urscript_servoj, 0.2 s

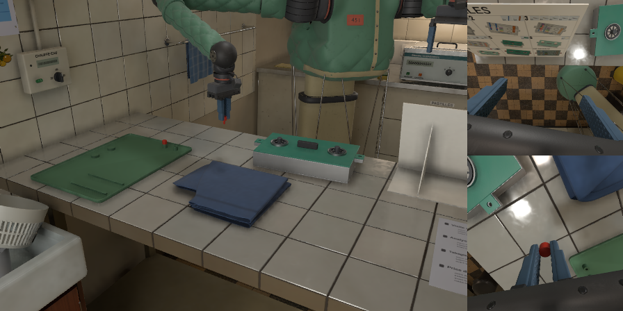R joints 75 109 -96 132 -101 71 -9, 380 -615 155, -1 0 -100, 54 -84 0, 16. L joints 93 31 -82 114 -84 98 -151, 657 4 398, 0 0 -100, -81 -59 0, 110. Torso joints 852. Base. Camera 1707 -849 589, -90 18 -40, 20 98 0
servoj([1.3025, 1.9106, -1.6831, 2.2972, -1.7586, 1.2414, -0.1572]) # right
rq_move(217) # right
servoj([1.6303, 0.5491, -1.4254, 1.9813, -1.4577, 1.7097, -2.6354]) # left
rq_move(0) # left
set_torso([0.852])
set_base([0.000, 0.000, 0.0000])

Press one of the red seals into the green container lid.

servoj([1.2894, 1.8057, -1.6590, 2.3415, -1.7893, 1.2618, 0.0307]) # right
rq_move(255) # right
servoj([1.6299, 0.5494, -1.4255, 1.9822, -1.4581, 1.7092, -2.6351]) # left
set_base([0.000, 0.000, -0.0001])
